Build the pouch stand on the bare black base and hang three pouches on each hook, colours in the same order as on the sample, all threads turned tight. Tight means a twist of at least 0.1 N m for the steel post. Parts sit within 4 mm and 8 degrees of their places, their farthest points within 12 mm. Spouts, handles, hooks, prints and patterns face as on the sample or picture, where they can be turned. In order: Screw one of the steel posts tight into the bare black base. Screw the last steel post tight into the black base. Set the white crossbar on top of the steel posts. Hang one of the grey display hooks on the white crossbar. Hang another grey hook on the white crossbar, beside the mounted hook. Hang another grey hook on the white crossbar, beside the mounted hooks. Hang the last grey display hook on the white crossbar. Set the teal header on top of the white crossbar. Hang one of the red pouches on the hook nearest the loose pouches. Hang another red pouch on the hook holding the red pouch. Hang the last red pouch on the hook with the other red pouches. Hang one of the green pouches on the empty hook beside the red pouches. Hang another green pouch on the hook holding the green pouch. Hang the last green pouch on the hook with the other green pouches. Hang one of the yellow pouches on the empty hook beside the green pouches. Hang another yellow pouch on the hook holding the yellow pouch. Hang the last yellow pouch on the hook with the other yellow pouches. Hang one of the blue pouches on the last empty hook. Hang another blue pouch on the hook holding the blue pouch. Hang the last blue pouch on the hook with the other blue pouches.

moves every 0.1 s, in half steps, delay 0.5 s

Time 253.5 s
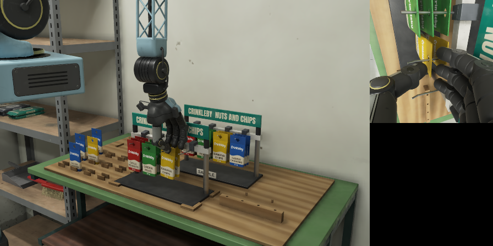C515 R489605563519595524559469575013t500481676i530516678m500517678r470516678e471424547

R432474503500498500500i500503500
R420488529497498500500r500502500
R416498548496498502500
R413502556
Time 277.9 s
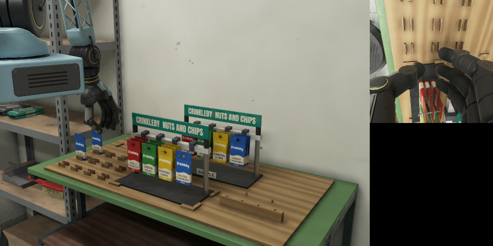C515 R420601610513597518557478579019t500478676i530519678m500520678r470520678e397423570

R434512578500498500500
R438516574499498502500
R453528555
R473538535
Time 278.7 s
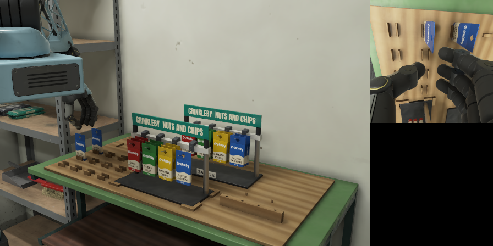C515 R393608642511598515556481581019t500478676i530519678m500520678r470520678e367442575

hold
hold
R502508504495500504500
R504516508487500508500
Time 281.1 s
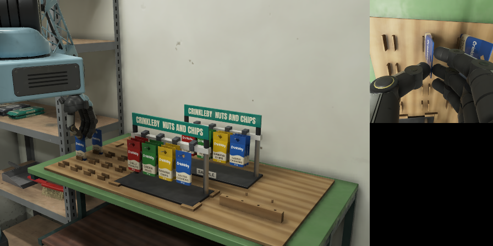C515 R392620646506599509557489582000t500487676i530511678m500510678r470512678e372453581

R500496500t500506498i500499500m500496499
R501474498
R506452492t500504498
R522452469501500498500i500498499m500495498
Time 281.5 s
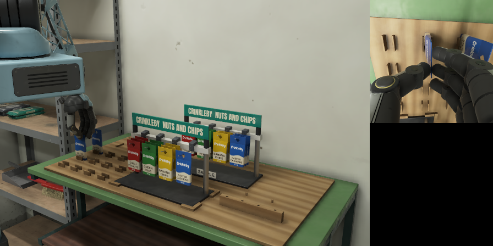C515 R392620646506599509557489582000t500488676i530509678m500510678r470510678e372453581

R542468441501502498500
R553480425503502500500
R559482417504502498500
R560482415
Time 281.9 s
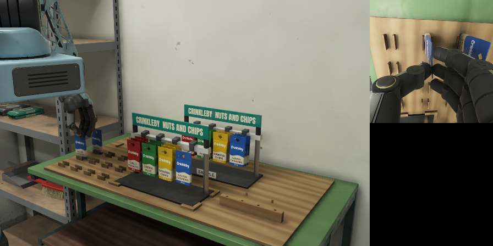C515 R392615645506599509557489582000t500489676i530509678m500511679r470509677e372449579

R558482416501500498500
R560484415502502497500
R562484414502502497500
R559484414
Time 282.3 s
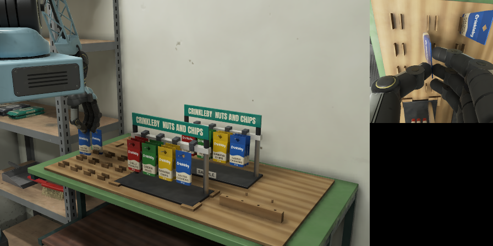C515 R403609630508599511557486581000t500489675i530508677m500510678r470509677e381437576

R560484415501500498500
R560484415502502497500
R558484416502502497500
R558484416501502498500
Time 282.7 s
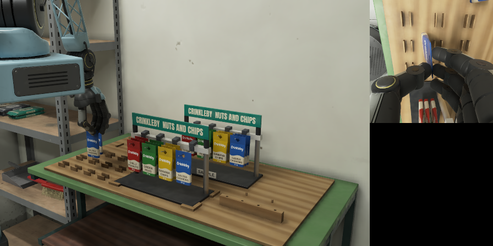C515 R415606612510599514558483580000t500489675i530508677m500510678r470509677e396427573

R560484415503502500500
R560484415504502498500
R560484415
R562486416501500498500
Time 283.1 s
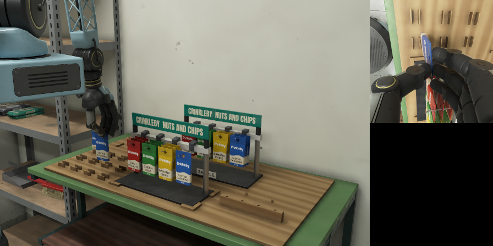C515 R428602594512598516558480579000t500489675i530508677m500510678r470509677e413420568

R565490419502500497500
R573494425502502497500
R577500430504502498500
R581508438504502498500
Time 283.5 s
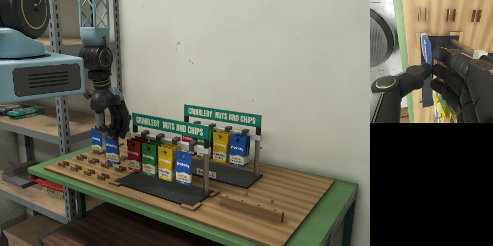C515 R441599575514597518558477578000t500489675i530508677m500510678r470509677e431416561

R586514441502502497500
R590516446
R589518451502502497500
R589518451504502498500
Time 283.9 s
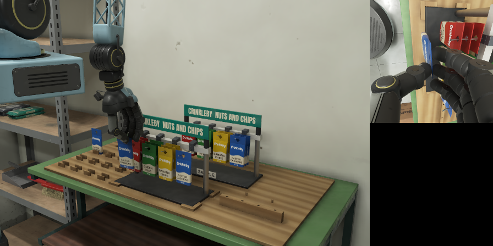C515 R456597559516597520558474577000t500489675i530508677m500510678r470509677e451415553

R588518452504502498500
R579516458
R560514464502500497500
R533506482
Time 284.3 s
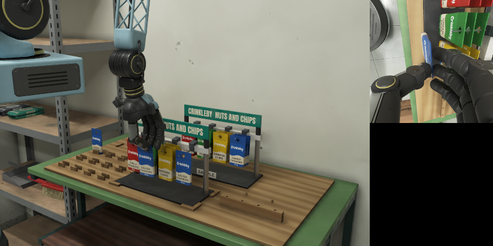C515 R475601547518596522559472576000t500489675i530508677m500510678r470509677e470420543

R511502495
hold
hold
R510496514
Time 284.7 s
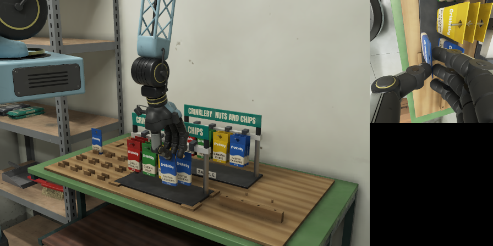C515 R492604538519595524559469575000t500489675i530508677m500510678r470509677e485424532

R519494528
R521494532
R516498526
R515500520
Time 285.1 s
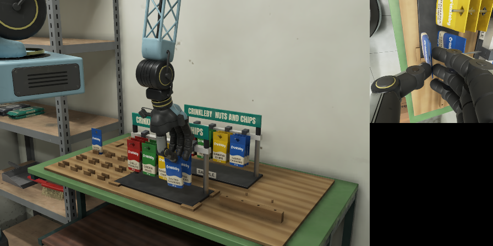C515 R493605538520595524559469575000t500489675i530508677m500510678r470509677e486424531

R514502518
R513504519
R513506519
R513504519t500503499m500494498
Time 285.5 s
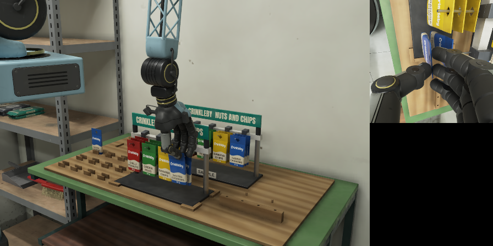C515 R497604544520595524559469575000t500489675i530508677m500510678r470509677e485423532

R513502519
R515500520
R512502518
R509500511
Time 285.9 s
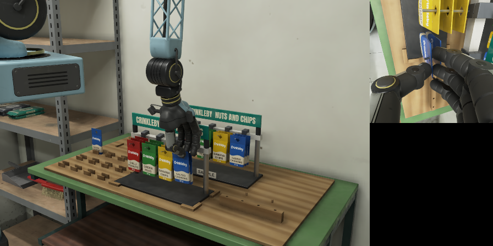C515 R501605548519595524559469575000t500489675i530508677m500510678r470509677e485424533

hold
hold
R498500499
hold
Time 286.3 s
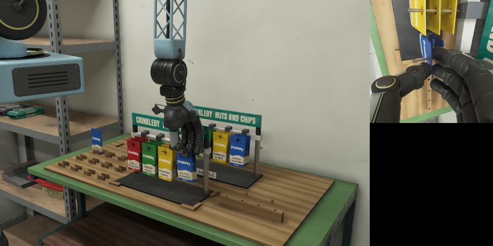C515 R503605552519595524559469575000t500489676i530508677m500510678r470509677e485424533

Rt500503499m500496498
Rt500501500i500499500m500499500
R500498500t500499500i500501500m500501500
Rr500501500
